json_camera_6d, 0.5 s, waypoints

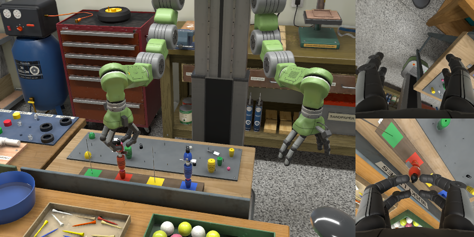R -190 95 1256, 2 87 50, 80 -32 51, 17, tips 18 -16 130, 18 17 131, -18 16 130, -18 -16 130. L 410 116 1203, 3 87 50, -95 18 -26, 126, tips 18 74 147, 18 -74 147, -18 -74 147, -18 74 147. Base. Camera 871, -2 -87 -50
{"right": {"position": [-0.190, 0.095, 1.256], "rotation": [-0.602, -0.385, 0.699, 0.798, -0.315, 0.513], "gripper": 0.017, "thumb": [0.018, -0.016, 0.130], "index": [0.018, 0.017, 0.131], "middle": [-0.018, 0.016, 0.130], "ring": [-0.018, -0.016, 0.130]}, "left": {"position": [0.410, 0.116, 1.203], "rotation": [0.312, 0.466, -0.828, -0.949, 0.181, -0.256], "gripper": 0.126, "thumb": [0.018, 0.074, 0.147], "index": [0.018, -0.074, 0.147], "middle": [-0.018, -0.074, 0.147], "ring": [-0.018, 0.074, 0.147]}, "base": [0.000, 0.000, 0.000]}

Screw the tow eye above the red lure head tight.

{"right": {"position": [-0.183, 0.085, 1.273], "rotation": [-0.975, 0.131, -0.180, -0.221, -0.479, 0.849], "gripper": 0.017, "thumb": [0.018, -0.017, 0.130], "index": [0.018, 0.017, 0.131], "middle": [-0.018, 0.016, 0.130], "ring": [-0.018, -0.016, 0.130]}, "left": {"position": [0.410, 0.116, 1.203], "rotation": [0.312, 0.467, -0.828, -0.950, 0.180, -0.257], "gripper": 0.126, "thumb": [0.018, 0.074, 0.147], "index": [0.018, -0.074, 0.147], "middle": [-0.018, -0.074, 0.147], "ring": [-0.018, 0.074, 0.147]}, "base": [0.000, 0.000, 0.000]}
